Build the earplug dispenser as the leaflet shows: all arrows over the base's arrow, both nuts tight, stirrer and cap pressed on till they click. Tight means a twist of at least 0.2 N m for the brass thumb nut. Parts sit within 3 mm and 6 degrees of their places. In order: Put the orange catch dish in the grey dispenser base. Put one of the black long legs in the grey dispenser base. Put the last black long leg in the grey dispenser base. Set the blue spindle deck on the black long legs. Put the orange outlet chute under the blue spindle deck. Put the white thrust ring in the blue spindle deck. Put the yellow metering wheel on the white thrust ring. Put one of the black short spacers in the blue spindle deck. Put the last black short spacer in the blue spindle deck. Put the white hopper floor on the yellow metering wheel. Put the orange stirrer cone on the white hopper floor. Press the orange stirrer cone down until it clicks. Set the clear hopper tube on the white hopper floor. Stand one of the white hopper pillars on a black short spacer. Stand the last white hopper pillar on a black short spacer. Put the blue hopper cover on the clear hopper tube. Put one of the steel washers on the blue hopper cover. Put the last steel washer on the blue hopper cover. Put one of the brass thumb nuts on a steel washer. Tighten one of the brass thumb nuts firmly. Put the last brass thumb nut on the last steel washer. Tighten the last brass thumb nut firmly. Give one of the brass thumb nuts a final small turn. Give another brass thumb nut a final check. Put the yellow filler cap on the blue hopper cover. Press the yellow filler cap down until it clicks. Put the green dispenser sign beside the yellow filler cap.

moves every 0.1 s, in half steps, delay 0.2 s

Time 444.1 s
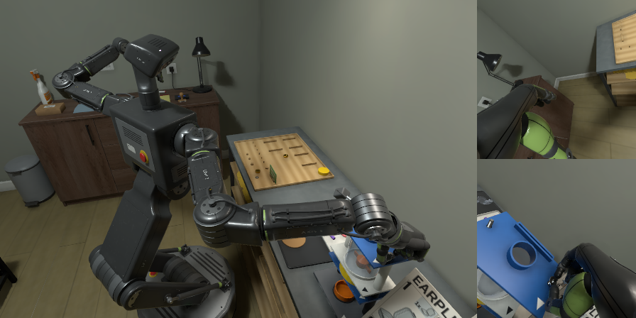C534 R588645351513599494593490536006t517528607i519555608m507544568r490542560l479540554e488611352 L386612597500600500433500426096t515512623i521394624m504394625r487393622l472396602e319593533

R500508502
R500506502
hold
hold
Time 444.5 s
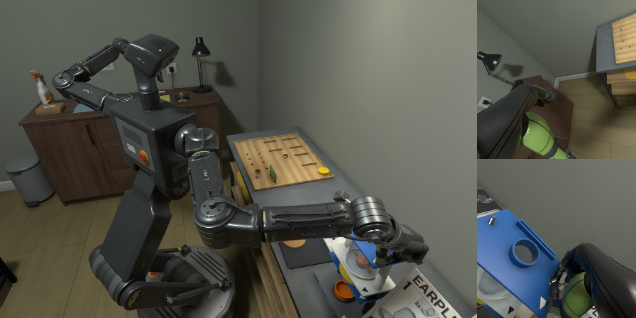C534 R588646351513599494593490536006t517529606i519555608m507544568r490542560l479540554e487611351 L386612597500600500433500426096t515512623i521394624m504394625r487393622l472396602e319593533

Ri500497498
Ri500499499
Rt500499500i500501500
Rt500496501i500503500
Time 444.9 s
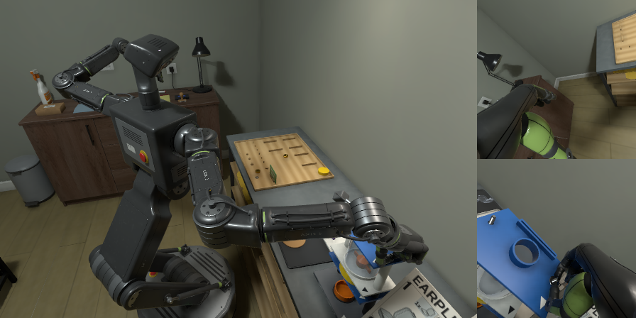C534 R588646351513599494593490536006t517529606i519556609m507544568r490542560l479540554e487611351 L386612597500600500433500426096t515512623i521394624m504394625r487393622l472396602e319593533

Rt500494502i500505500
Rt499491501i499512499m500500502r500500502l500500502
Rt499491500m500499505l500499504
Rt499491500i499507499
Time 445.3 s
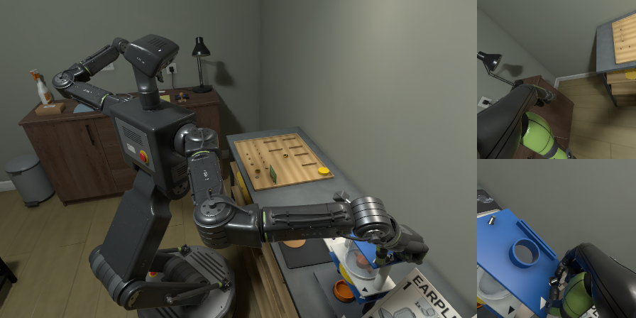C534 R588646351513599494593490536015t517524606i518564608m507544569r490542561l479540555e488611352 L386612597500600500433500426096t515512623i521394624m504394625r487393622l472396602e319593533

Ri499502500m500500504r500500502
Rr500500502l500500502
R500500502t501497500r500500502
R500492502t501498500
R500482502t502499500r500499501
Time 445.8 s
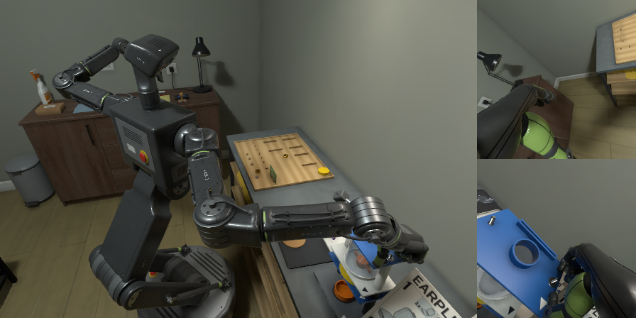C534 R588646351513599494593490536022t516518606i517568608m507544573r490542563l478539559e488611352 L386612597500600500433500426096t515512623i521394624m504394625r487393622l472396602e319593533

R502468502t501503500r500499501
R500464502t501507500
R500476504t500508499r500499501
Rt500506500
